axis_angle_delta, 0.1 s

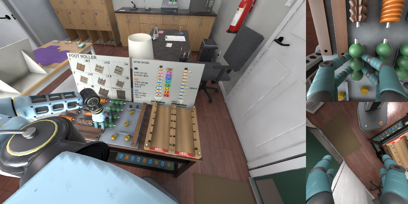R 316 -300 315, 0 0 -100, 16 99 0, 112, tips 19 -66 131, 19 66 131, -19 66 131, -19 -66 131. L 238 452 37, -1 0 -100, 91 41 -1, 19, tips 18 17 131, 19 -19 131, -19 -19 131, -19 19 131. Base. Head 33 49. Camera 117 44 602, 55 36 -75, 55 -84 0

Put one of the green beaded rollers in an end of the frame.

right position: 0.0 0.0 0.0
left position: 0.6 -0.9 4.4; rotation: -0.04 -0.08 1.00 0.5; gripper: 0.3; thumb: 0.0 -1.1 -0.4; index: 0.0 1.7 -0.7; middle: 0.0 1.8 -0.7; ring: 0.0 -1.7 -0.7
base: 0.0 0.0 0.0
